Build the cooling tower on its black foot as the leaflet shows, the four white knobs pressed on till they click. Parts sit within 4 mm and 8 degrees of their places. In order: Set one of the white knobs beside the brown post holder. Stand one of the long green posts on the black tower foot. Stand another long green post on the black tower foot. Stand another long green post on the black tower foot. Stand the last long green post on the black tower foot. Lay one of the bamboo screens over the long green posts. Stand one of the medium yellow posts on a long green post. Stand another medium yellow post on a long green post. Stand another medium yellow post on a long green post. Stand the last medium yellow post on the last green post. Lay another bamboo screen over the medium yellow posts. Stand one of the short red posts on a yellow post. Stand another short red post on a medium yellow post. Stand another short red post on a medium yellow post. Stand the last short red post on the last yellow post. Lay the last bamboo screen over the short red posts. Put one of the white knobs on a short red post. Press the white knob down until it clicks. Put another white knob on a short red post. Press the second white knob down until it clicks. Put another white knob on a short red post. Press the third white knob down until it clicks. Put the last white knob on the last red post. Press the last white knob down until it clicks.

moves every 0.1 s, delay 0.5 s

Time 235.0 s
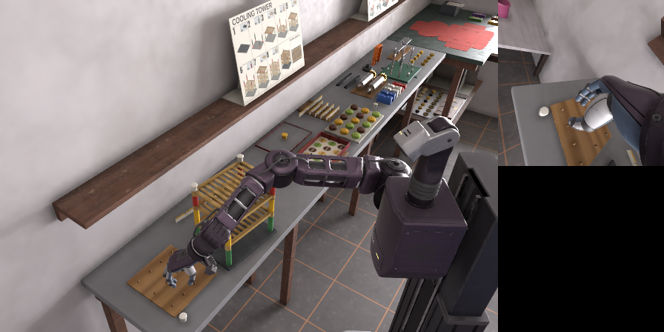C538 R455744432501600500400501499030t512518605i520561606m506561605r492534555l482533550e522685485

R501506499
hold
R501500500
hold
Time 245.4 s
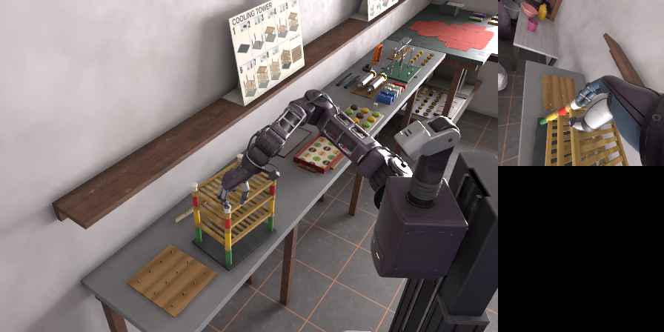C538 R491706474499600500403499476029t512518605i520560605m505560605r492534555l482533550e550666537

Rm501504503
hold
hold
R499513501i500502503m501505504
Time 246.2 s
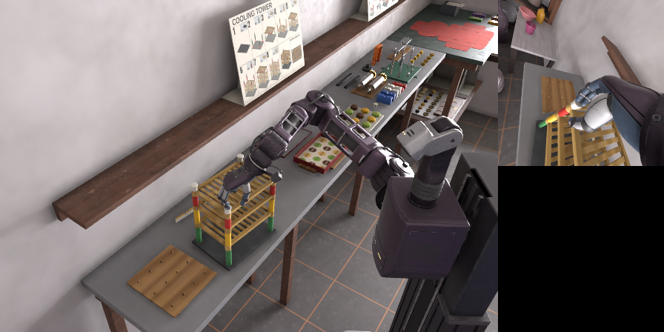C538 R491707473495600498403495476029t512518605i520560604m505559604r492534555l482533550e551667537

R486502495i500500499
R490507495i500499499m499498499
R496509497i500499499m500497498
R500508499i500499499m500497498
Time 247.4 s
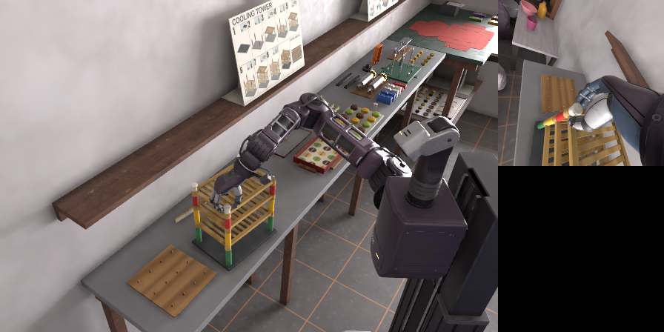C538 R486709473500600500403500476030t512518605i520560605m506561605r492534555l482533550e547667534

Rt501505499i500498499m500499499
Rt501511497i499498498m499498498r500501498l500500498
Rt501516495i499497498m499497497r500500497l501500498
R501497499t501513496i499495498m500495497
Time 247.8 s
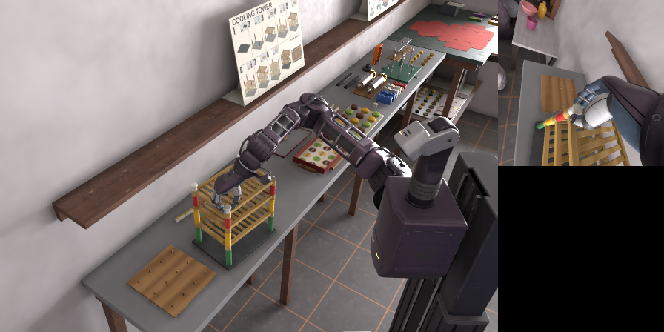C538 R486708473500600500403500476018t512524605i520554606m506554606r492534555l482533550e547667534

R501494499i499493498m500493497r500500498l501500498
R501494498i499492498r500500498
Rr500500498l500500498
hold
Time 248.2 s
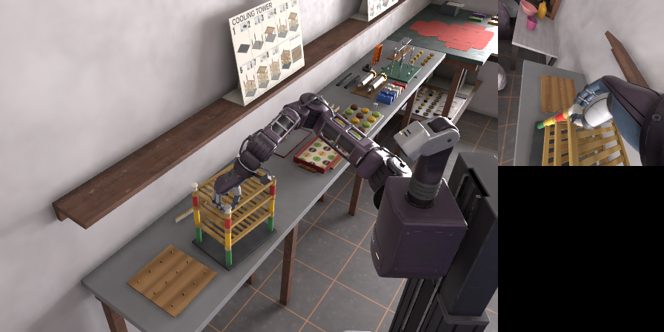C538 R486709473500600500403500476016t513524605i520553605m505554605r492534554l482533549e547667534

R501498499i499494498m500494498r500500498l500500498
hold
R501501499e502497501
R501505498r500501498l500501498
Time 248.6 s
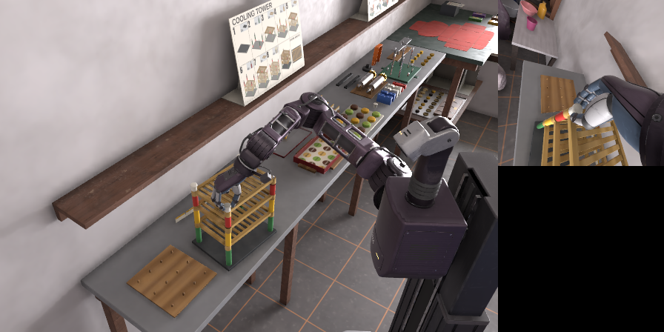C538 R486707473500600500403500476015t513525604i520553605m505553605r492534552l483533547e547667534

R501506498t500506499i499497499m500497499r500500499l500500499
R501504499t499500500i500500501m499500500r500500501l500500501
Rt500498500i500502500m500502500
Rt500496500i500504500m500504500r500500501l500500501
Rt501494500i500507499m500507500r500500502l500500501
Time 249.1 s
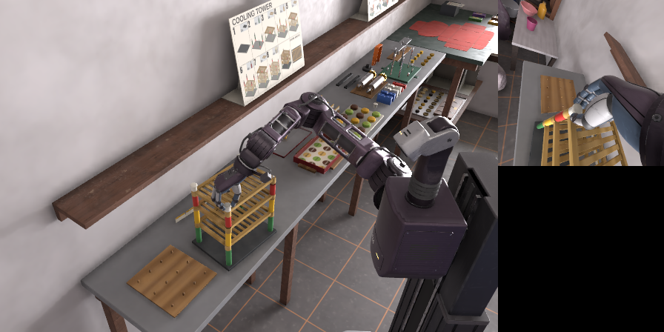C538 R486707473500600500403500476015t513525604i521553605m506553605r492534550l482533545e547667534

Ri500507500m500506500l500499502
Rt500497500i500504500m500503500
Rr500500502l501499502
R502494499500498500500l500500501
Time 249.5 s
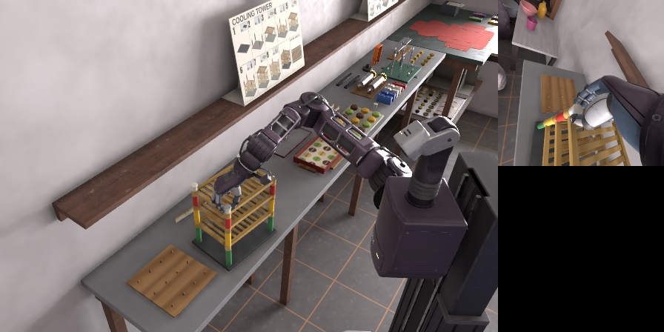C538 R486709473500600500403500476018t512524604i521554606m505554605r492534550l482533545e547667534

R505484499500494500500l500500501
R515475499500490500500i499500500r499500502l500500501
R530473500500486501500l500500501
R544478501500483500500l500500501
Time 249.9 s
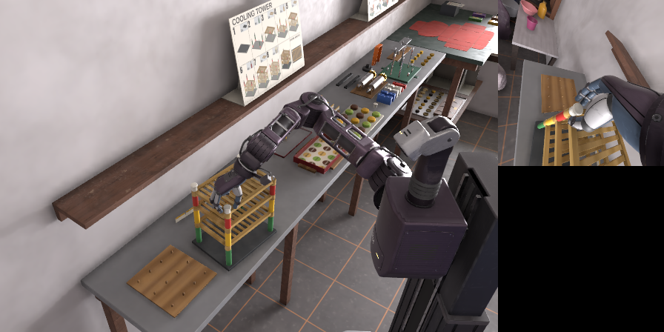C538 R486709473500600500403500476030t513518604i521561605m505561605r492534551l482533547e547667534

R552487502500482500500r500500502l500500501
R553493501500482500500e529503522
R548496501500484500500
R540498500500487499500
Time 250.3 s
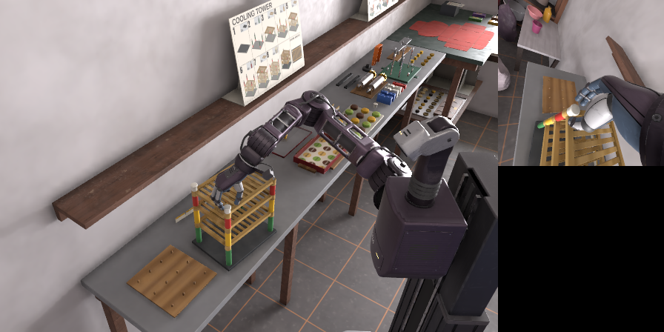C538 R487704473500600500405500470030t512518604i520561605m505561605r492534553l482532548e549666535

R530499500500490499500
R519500499500494499500
hold
hold
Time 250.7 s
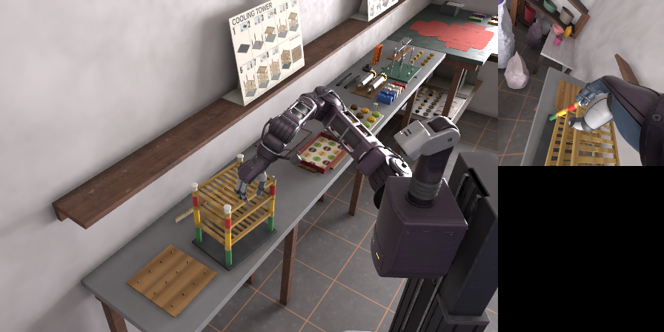C538 R503698473499600500412499452030t512518604i520561605m505561605r492533555l482532549e558666543

hold
hold
hold
B500498500
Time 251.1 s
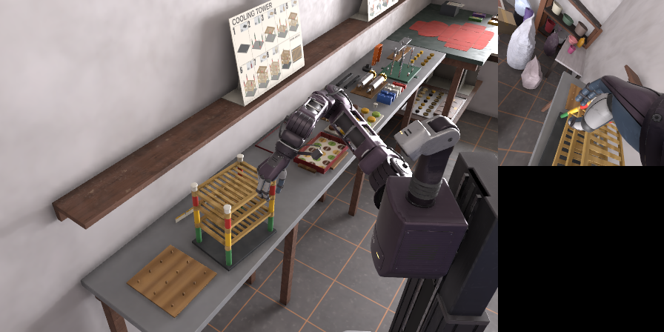C538 R517698474499600500422499438030t512518604i520561605m505561605r492533556l482532550e565668547

B499493498
B499484496
B498475494
B497466492
B496459490
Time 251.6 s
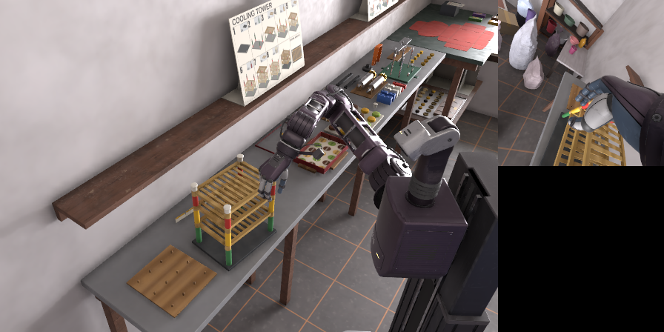C538 R518698474500600500422500437030t512518604i520561605m505561605r492533556l482532550e565668548

B495452488
B495447487
B494442485
B494439485
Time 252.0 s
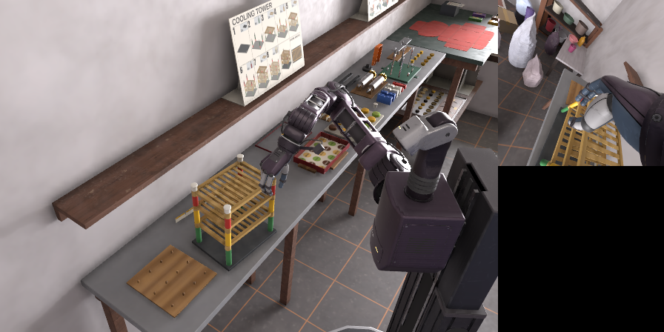C538 R519698482500600500421500438030t512518604i520561605m505561605r492533556l482532550e567668554

B494437484
B494437485
B494438484
B494439485
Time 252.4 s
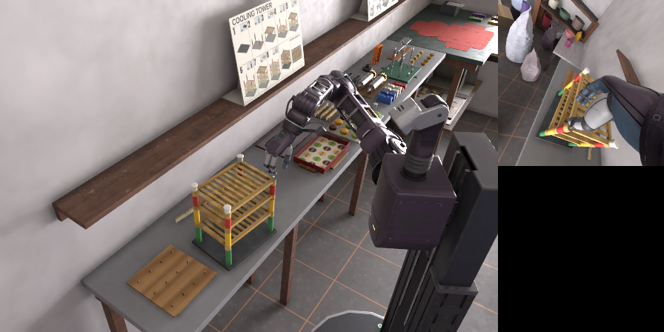C538 R524698505500600500419500441030t512518604i520561605m505561605r492533556l482532550e573668574

B495441485
B495447487
B495451488
B496458490
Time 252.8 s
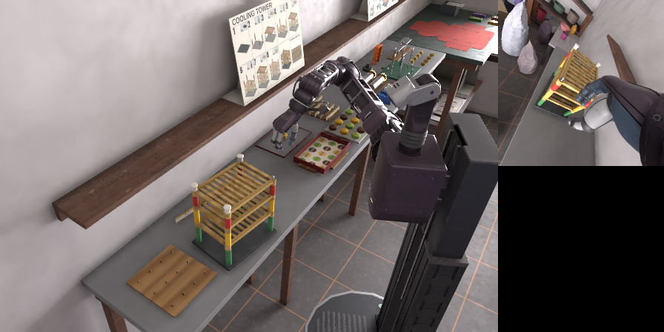C538 R530698536500600499417500445030t512518604i520561605m505561605r492533556l482532550e583668601

R501499498 B497465491
B498473493
B498482495
B499491498
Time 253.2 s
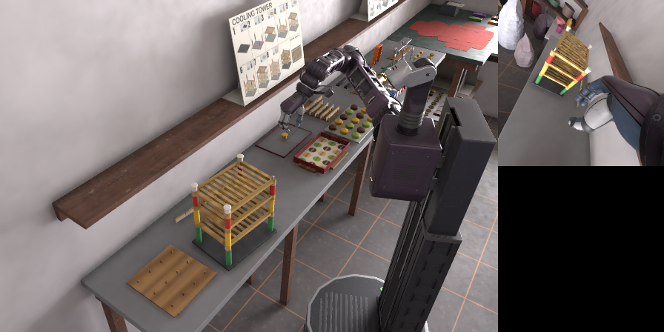C538 R538698562500600499414500448030t512518604i520561605m505561605r492533556l482532550e593668626

hold
hold
hold
hold
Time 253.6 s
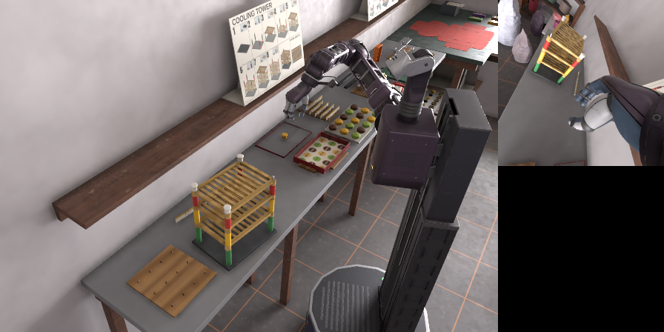C538 R543698577500600499413500450030t512518604i520561605m505561605r492533556l482532550e600667642

hold
hold
hold
R501498499
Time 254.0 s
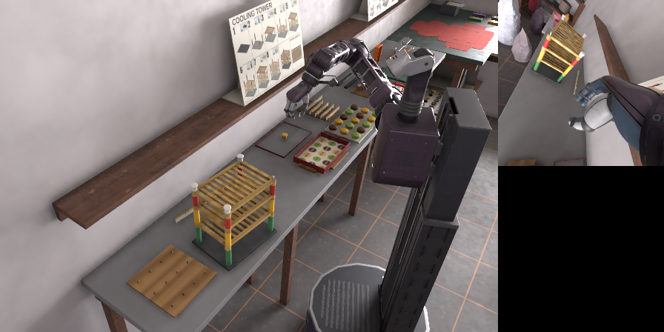C538 R543697578500600500413500450030t512518604i520561605m505561605r492533556l482532550e601667644

R504491505500501500500
R508485514500503500500
R516494529500507500500
R524509543500510500500
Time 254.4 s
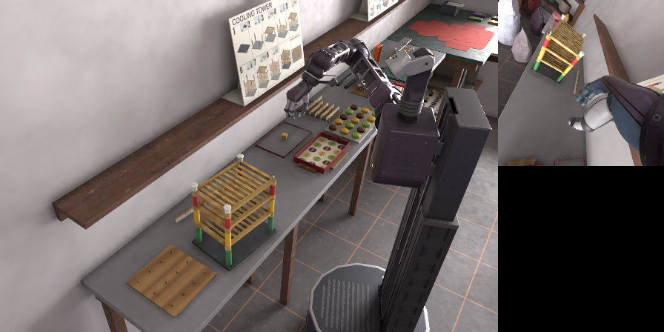C538 R543698579500600499413500451030t512518604i520561605m505561605r492533556l482532550e602668644

R529521551500511500500
R530523553500511500500
R529523552501511500500
R528522550501512499500
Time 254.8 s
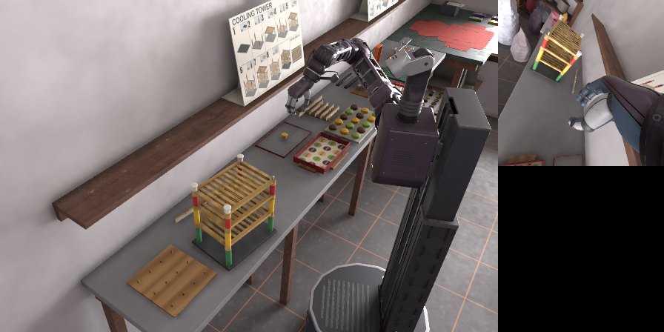C538 R545694582500600499412500453030t512518604i520561605m505561605r492533556l482532550e604668645

R529522551501512499500
R531522551501513499500
R533522550500514500500
R534521549500515500500e553521480
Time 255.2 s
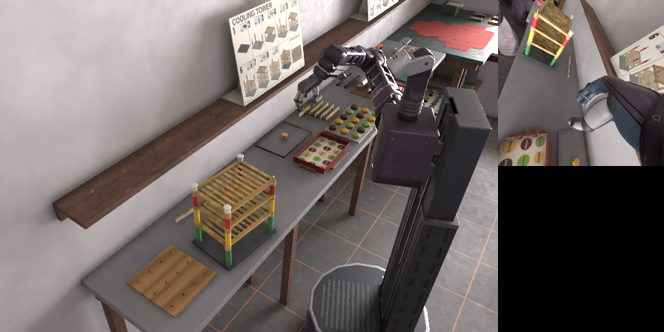C538 R556701602499600499406499466030t512518604i520561605m505561605r492533556l482532550e623680651

R535519548500516499500e552507477
R536519547501517499500e553495473
R538518546501518499500e548486471
R539517546501518500500e544488470
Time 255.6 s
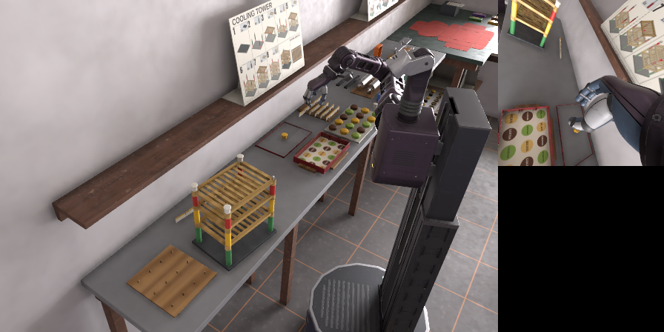C538 R565709619500600499402499479030t512518604i520561605m505561605r492533556l482532550e644693649

R541516545501519500500
R542516545501521500500
R542516543501521499500
R542517543500521499500
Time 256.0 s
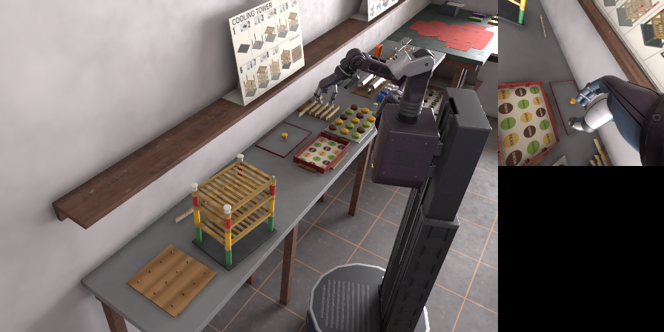C538 R581718640500600499400500503030t512518604i520561605m505561605r492533556l482532550e664697641

R542516543500521500500e513508484
R542517543500521500500
R542517543501520499500
R542518543501520499500
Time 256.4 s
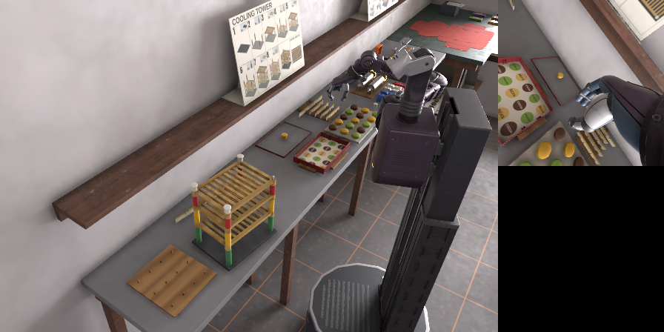C538 R597724657499600499404500528030t512518604i520561605m505561605r492533556l482532550e679695629

R542518543501521499500
R542518543500521500500e498506502
R541518543501521499500e496508504
R541518543501520499500
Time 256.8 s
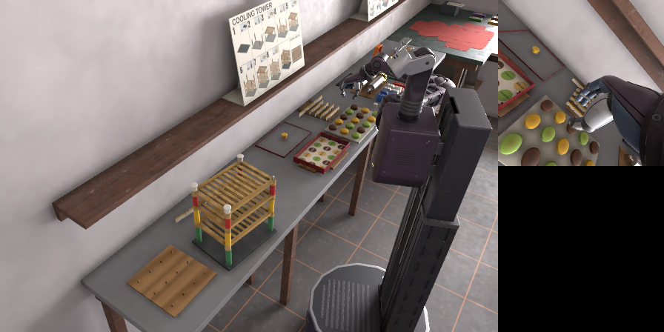C538 R614730674499600499415500553030t512518604i520561605m505561605r492533556l482532550e685697623

R540518543501520499500
R541518543500520500500
R540518543501520500500
R540519542501520500500
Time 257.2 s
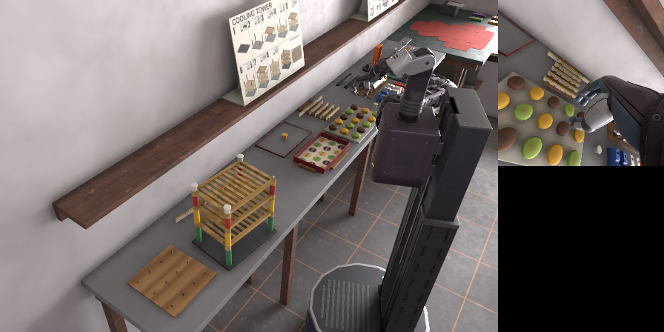C538 R630738691499600499433500574030t512518604i520561605m505561605r492533556l482532550e686698621

R534520536501518499500
R526521528501514499500
R514520518501508499500
R505517509501504500500
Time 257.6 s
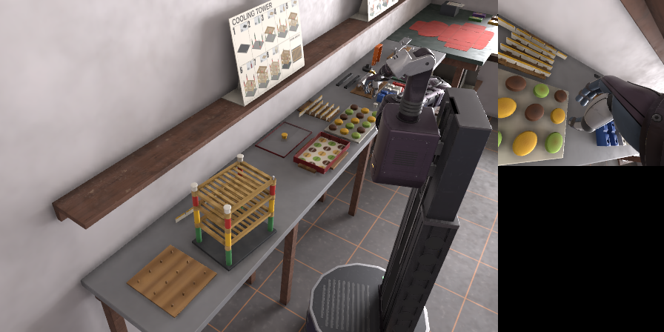C538 R647745707500600499454501589030t512518604i520561605m505561605r492533556l482532550e683700624

R499511503
R498506500
R498503499
hold
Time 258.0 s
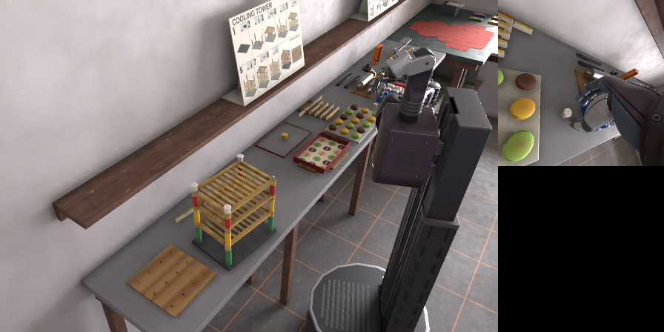C538 R660753720500600499474501597030t512518604i520561605m505561605r492533556l482532550e676703631

R498499499
hold
hold
hold
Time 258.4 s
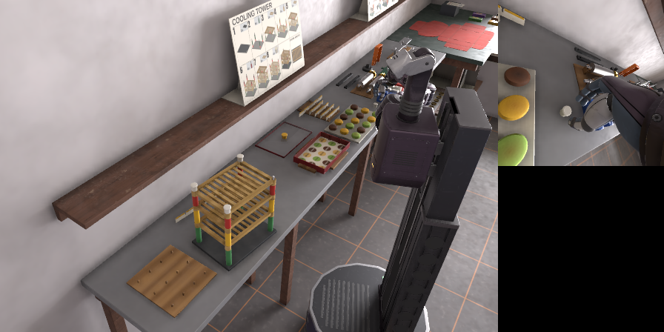C538 R661757722500600500476500597030t512518604i520561605m505561605r492533556l482532550e673705633

hold
R497499499
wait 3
R497508502
R495518505
R495524505
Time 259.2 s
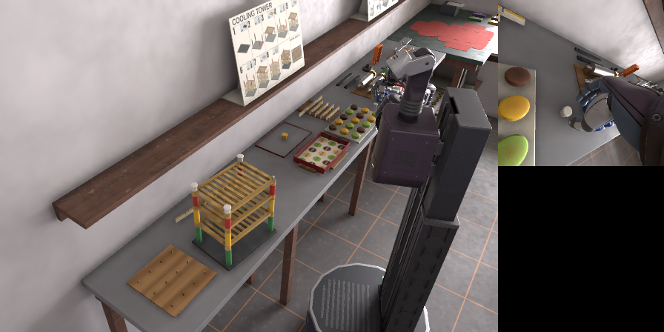C538 R661758722500600500476500597030t512518604i520561605m505561605r492533556l482532550e672705633

R497522503
R498519500
R499516498
R499510498
hold
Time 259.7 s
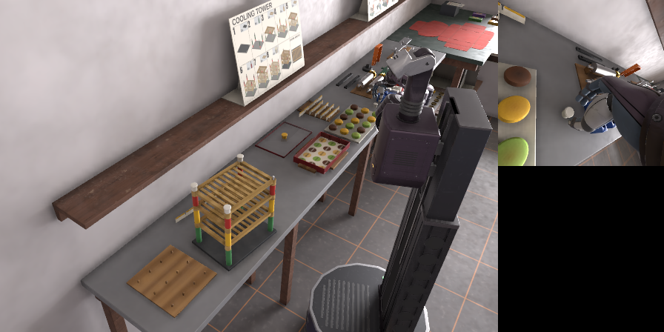C538 R660761723499600500476500597030t512518604i520561605m505561605r492533556l482532550e670707635

hold
Rt500505500i500495500m500495500
hold
Rt500505500i500495500m500495500
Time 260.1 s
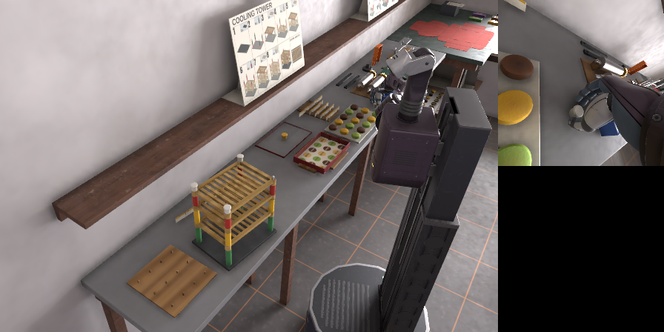C538 R659769724500600500476500597030t512518604i520561605m505561605r492533556l482532550e666711636

Rt500504500i500495500m500495500
Rt500504500i500495500m500495500
Rt500504500i500495500m500495500
Rt500504500i500495500m500494500
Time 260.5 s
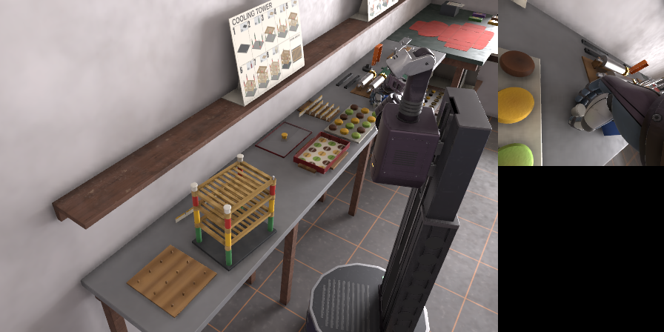C538 R659770724500600500476500597026t512520605i520559605m505558605r492533556l482532550e666712636

Rt500499500i500495500m500499500
Rt500499500i500495500m500500499
Ri500494500
Rt500508498i500499499m500495498r500500499
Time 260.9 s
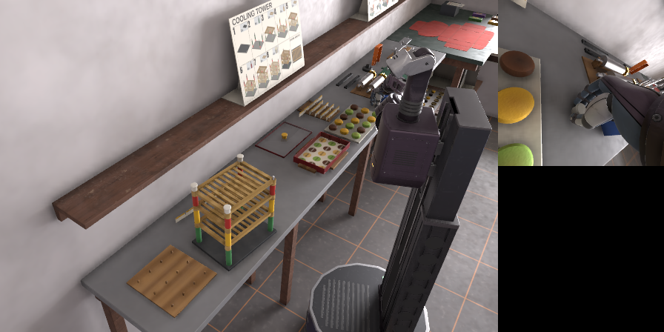C538 R659770724500600500476500597016t513524605i520553605m505553605r492533556l482532550e666712636

Rt501513497i499498498m500493498r500500498l501501498
R498498498t501510498i499500499m500495499r500500497
R498490498500499500500i499498499
R497480497500498500500t501509498i499496499m499494498r500500497l500500498
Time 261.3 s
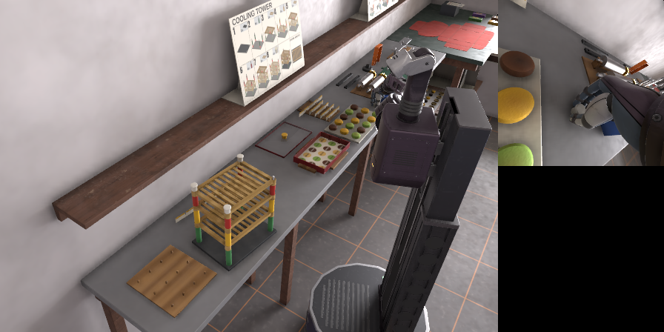C538 R659770724500600500476500597014t513523605i520548606m505552606r492533556l482532550e666712636

R491468490500493500500i499495498m499493497
R482462480500488500500r500500498l500500498
R472466467500483499500t500510497r500500498l500501498
R464475459500480500500t500512496m500493497r500500498
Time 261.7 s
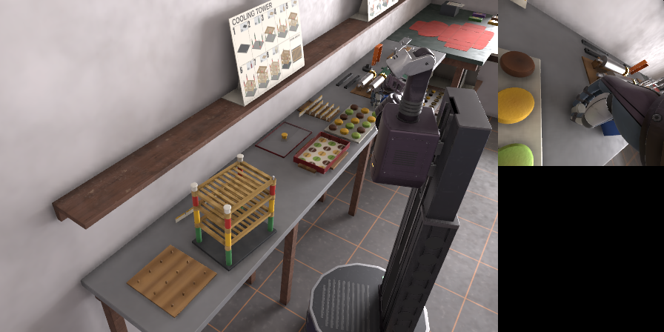C538 R659770724500600500476500597011t513526605i520548606m506551606r492533554l482533548e666712636

R458483454500479500500t500513496i499495498r500500498l500501498
R457485453500479501500r500501498
R457486453499479500500m500492497
R457486452499478500500l500501499e510498489
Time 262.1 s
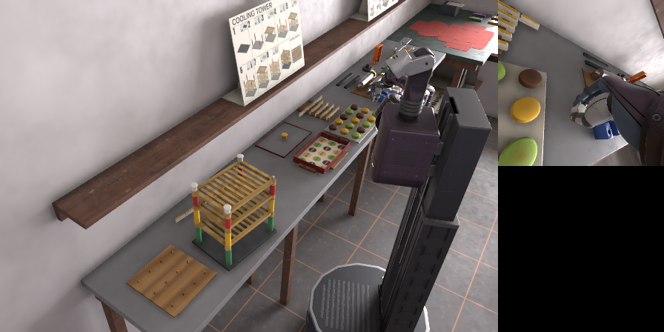C538 R655758720500600500466500594010t513526605i520548605m505550606r492533551l482533546e672707633

R456486453499478500500e508500490
R456486453499478501500r500501499e505500494
R457486453499479501500e503498497
R457486453499479501500e500499500
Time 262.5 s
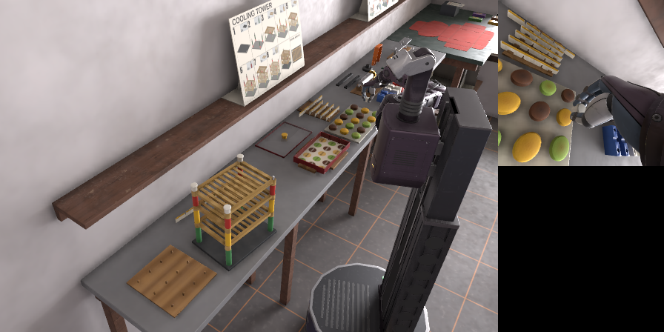C538 R641751703500600501442500582010t513526605i520548605m505550606r492534549l482534544e682704625

R457485453500479500500
R456485452500478500500
R457485452499479500500m499492496r499501499
R457485452499479501500e489496514
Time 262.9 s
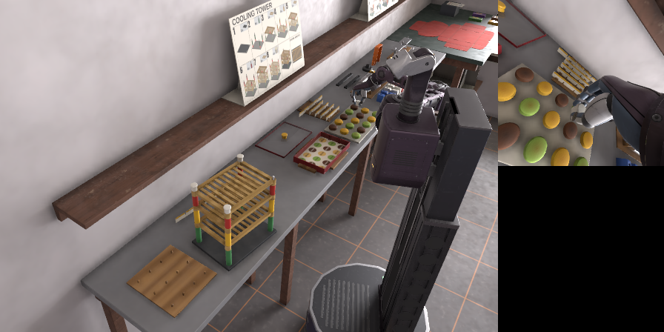C538 R627746688501600500424500565010t513526605i520548605m505550606r492534548l482535543e685703621

R457484453499479501500e486498517
R458485453500480500500e482499520
R458484453499480500500e476496524
R459484453499480500500e472493526
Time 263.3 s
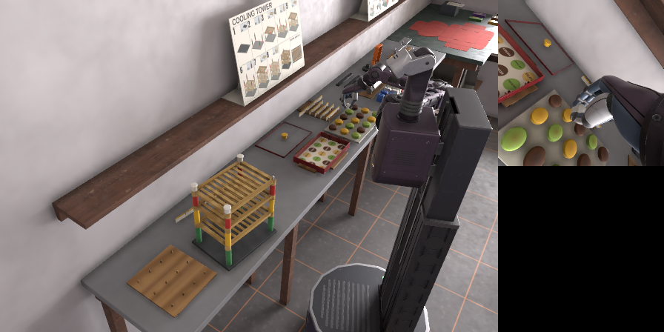C538 R609740668501600501408500539010t513526605i520548605m505550606r492535547l482535543e685701621

R458483453499480500500e468493528
R459484453500480500500e461493529
R459484452500481501500
R460485451500481501500
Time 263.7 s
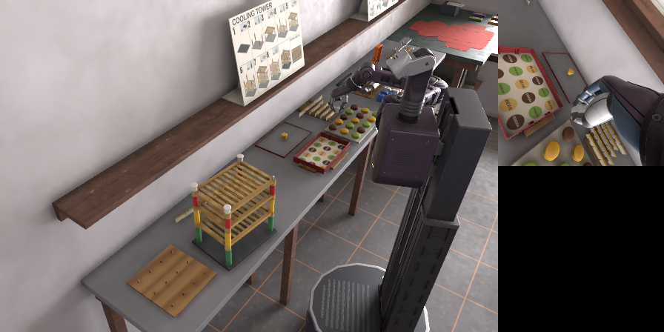C538 R594735651501600501401500514010t513526605i520548605m505550605r491536547l482535543e680699627

R461483450499481500500
R463484451499482500500
R464484449500483500500
R466485448500483501500t499512496m500492496
